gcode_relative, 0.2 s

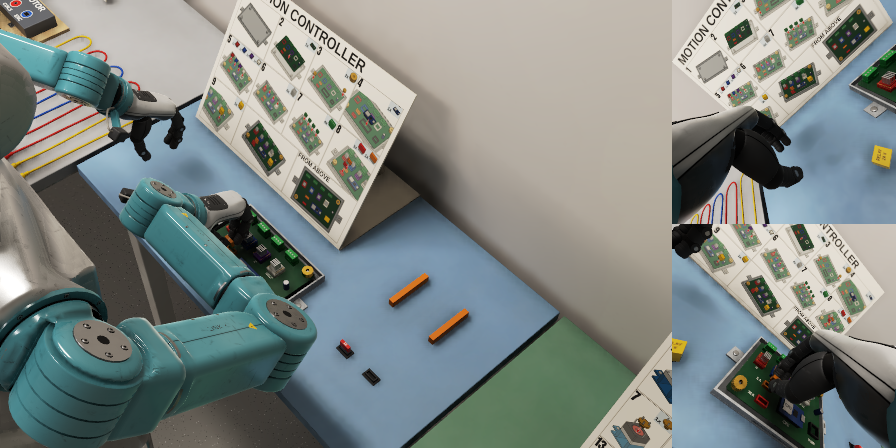R 411 78 850, 11 0 -99, 99 -1 11, 3, tips 18 36 124, 21 55 125, 7 55 126. L 424 298 880, -6 2 -100, -100 -3 6, 36, tips 15 -21 124, 21 -72 125, 5 -72 125. Base. Camera -8 -651 1917, 42 47 -78, 76 -65 1

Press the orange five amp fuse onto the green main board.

T1 G91 G1 X1.8 Y-23.1 Z13.0 A0.0 B0.0 C0.0 S4.4
T1 M100 (index) 0.3 1.1 0.2
T1 M100 (middle) 0.4 1.2 -0.5
T2 G91 G1 X0.0 Y0.0 Z0.0 A0.0 B0.0 C0.0 S36.3
